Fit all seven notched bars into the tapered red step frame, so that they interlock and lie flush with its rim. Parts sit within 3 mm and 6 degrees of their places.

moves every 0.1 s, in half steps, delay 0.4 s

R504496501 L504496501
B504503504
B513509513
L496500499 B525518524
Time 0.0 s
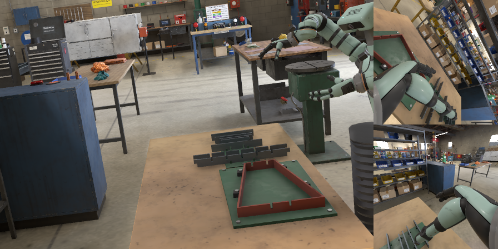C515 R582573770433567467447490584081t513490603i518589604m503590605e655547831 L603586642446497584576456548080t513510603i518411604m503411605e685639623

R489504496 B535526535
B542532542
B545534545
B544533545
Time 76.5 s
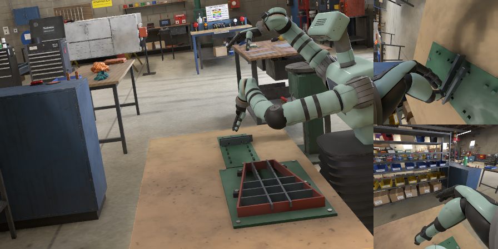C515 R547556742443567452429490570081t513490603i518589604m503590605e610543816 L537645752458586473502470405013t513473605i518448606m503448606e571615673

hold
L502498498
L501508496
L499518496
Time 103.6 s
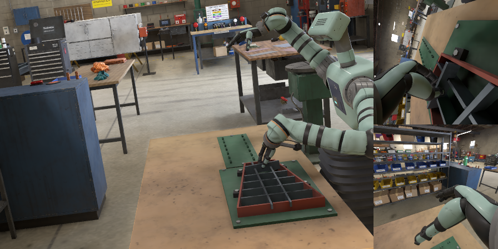C515 R547556741443567452429490570081t513490603i518589604m503590605e610543816 L549651646463593506502507400001t513467604i517454605m503454605e630625595

hold
L502494502
hold
L504496501500500502500
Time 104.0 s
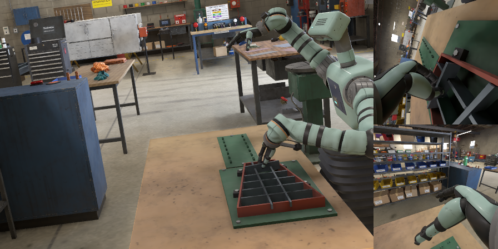C515 R547556741443567452429490570081t513490603i518589604m503590605e610543816 L549651646463593506502507400001t513468604i518454605m503454605e630625595

L504496501499502506500
L504498501499504508500
L504500501497502506500
L502502500
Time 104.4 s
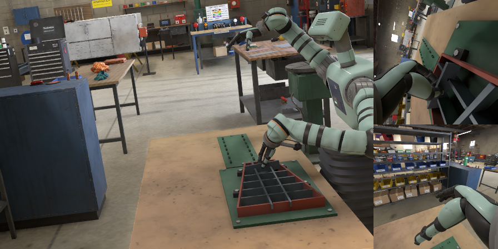C515 R547556741443567452429490570081t513490603i518589604m503590605e610543816 L549651646463593506501507400001t513467604i518454605m503454605e630625595

L502504500
L502506502
L502506502
L502506502
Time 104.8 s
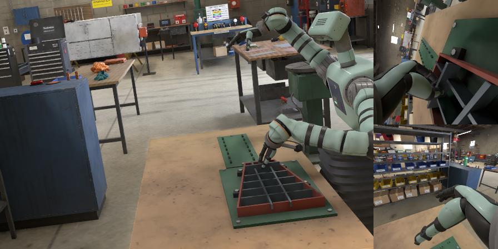C515 R547556741443567452429490570081t513490603i518589604m503590605e610543816 L550652646459591505500506400001t513467604i518454605m503454605e631626595

L504504501
L504500501
L502498502
hold
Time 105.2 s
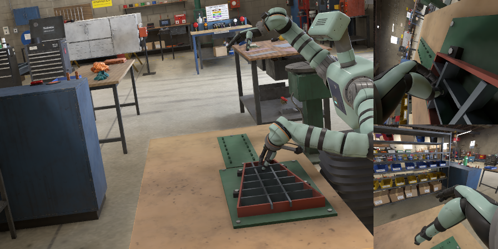C515 R547556741443567452429490570081t513490603i518589604m503590605e610543816 L549654646459591505500506400001t513467604i518454605m503454605e631627595

hold
Lt501489496i500507497m500505497
Lt500496499i500503499m500502499
Lt500501500i500499500m500499500
